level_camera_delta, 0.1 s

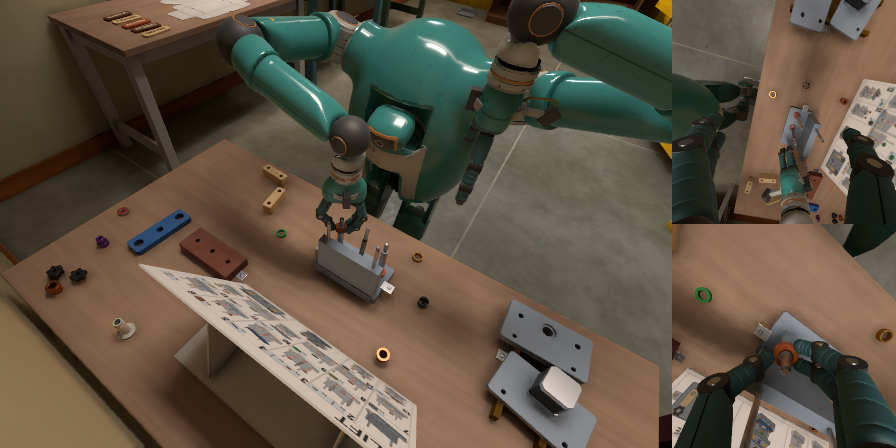R 42 564 487, 0 100 1, 100 0 9, 19, tips 0 -19 146, 12 18 147, -12 17 146. L 246 349 441, -1 100 0, -38 -1 -93, 126, tips 0 75 145, 12 -74 147, -12 -74 147. Base. Camera 682, 4 75 66, 100 -6 0

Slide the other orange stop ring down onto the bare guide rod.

R500521499500500500485t500506498i500494498m500497499 L500500500
